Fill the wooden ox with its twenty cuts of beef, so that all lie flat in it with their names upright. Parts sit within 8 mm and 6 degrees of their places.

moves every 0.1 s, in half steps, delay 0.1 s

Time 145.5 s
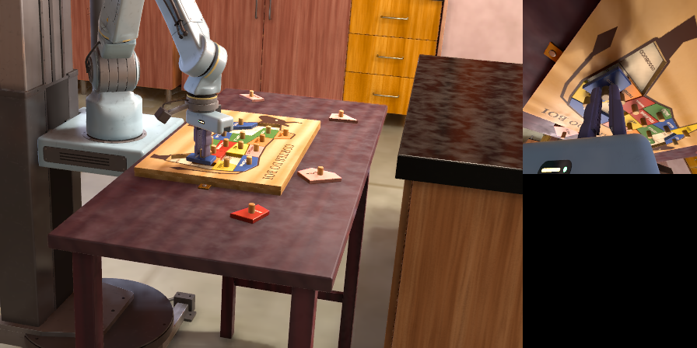C520 R473634637499600500428499570011e434528682

R500510500501502499500
R500510500
R500510500
R500510500
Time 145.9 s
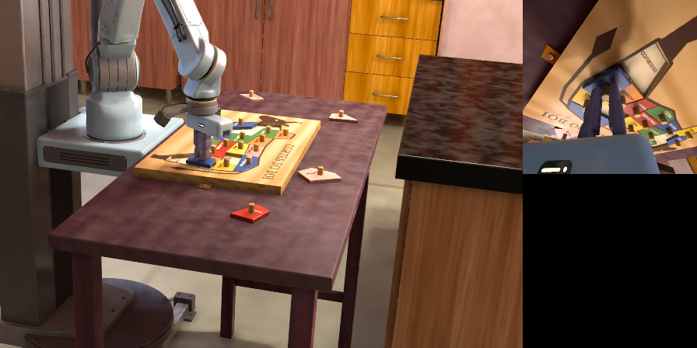C520 R473636637499600501429499571011e434529681

R500512500
R500510500
R500506500
hold
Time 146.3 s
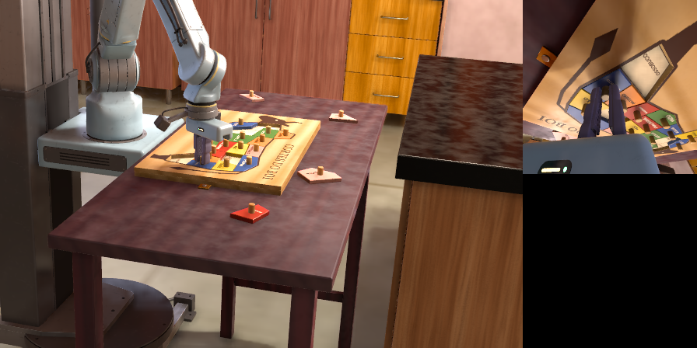C520 R473638637499600501429499571011e435530679

hold
R500502500500500500509
hold
hold
hold
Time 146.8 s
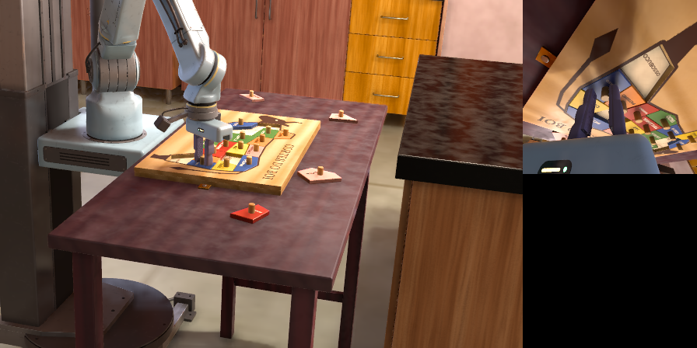C520 R473639637499600501429499571020e435530679

R499494501
R497484503
R497470500
R503460491500504500500
